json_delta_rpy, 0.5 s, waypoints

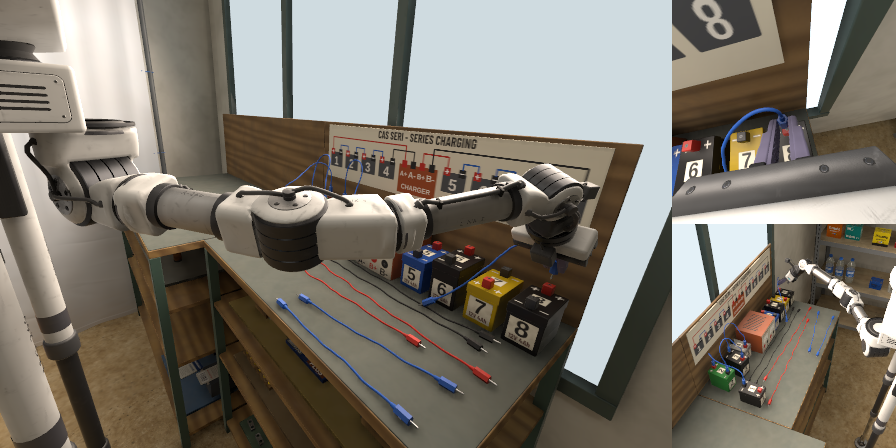R 901 -476 157, 71 2 -71, 2 -100 0, 14. Base. Camera 236 -636 410, 59 74 -33, 79 -61 4

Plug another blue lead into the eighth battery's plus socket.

{"arm": {"position": {"x": -1.0, "y": 1.0, "z": -6.7}, "rotation": {"roll": -2.3, "pitch": 0.3, "yaw": -0.2}, "grip": 0.00}, "base": {"forward": 0.1, "left": 0.0, "turn_left": 0.0}}
